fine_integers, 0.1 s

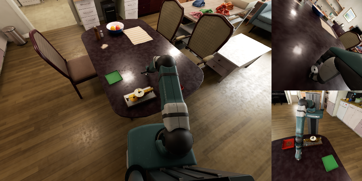R 747 -9 19, 3 0 -100, 100 -4 3, 11, tips 15 28 124, 15 65 125, 7 44 68. Base. Camera 10 168 863, 54 -4 -84, -8 -100 0
74730,-945,1891,22517,21663,298,1146,1527,2773,12421,1526,6461,12513,659,4377,6792,0,0,0

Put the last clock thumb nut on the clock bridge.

73632,-958,3479,22521,21634,278,0,1536,3808,12202,1662,5494,12232,660,4377,6492,1,0,0
